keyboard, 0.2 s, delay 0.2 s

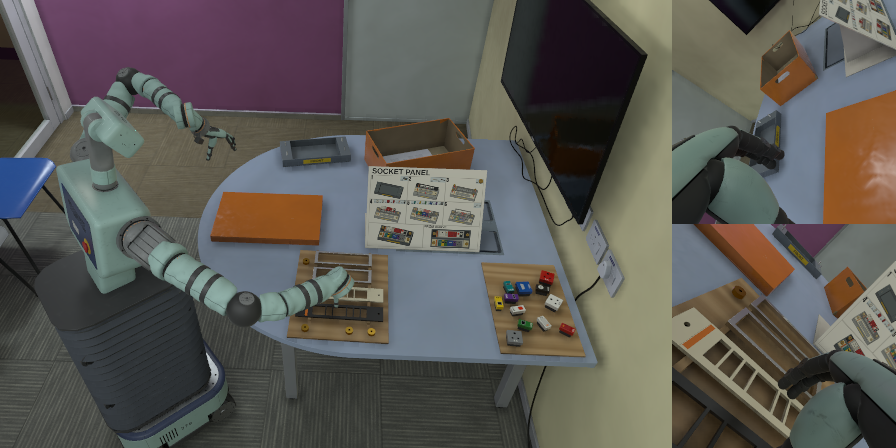R 30 1335 1095, 1 100 0, 17 0 98, 65, tips 13 1 104, 20 78 105, 6 79 105. L -376 1086 1513, 0 100 0, -78 0 -62, 81, tips 13 10 103, 18 -89 104, 3 -89 105. Base. Camera 1419, 1 68 73, 100 -2 0

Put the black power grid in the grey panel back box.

R> f13 s3 q1
